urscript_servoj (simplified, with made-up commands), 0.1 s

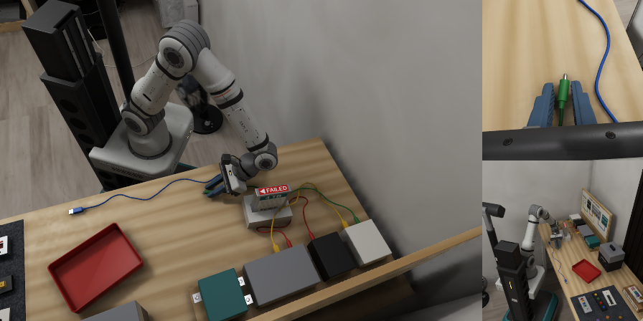R joints 12 23 119 -30 77 -25, 356 -175 16, -62 -36 -69, -50 86 0, 19. Torso joints 274. Base. Camera 499 -635 940, -7 55 -84, 96 26 9
servoj([0.2133, 0.3958, 2.0845, -0.5213, 1.3515, -0.4384])
rq_move(210)
set_torso([0.274])
set_base([0.000, 0.000, 0.0000])

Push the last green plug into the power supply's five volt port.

servoj([0.2179, 0.3996, 2.0910, -0.5264, 1.3389, -0.4349])
rq_move(255)
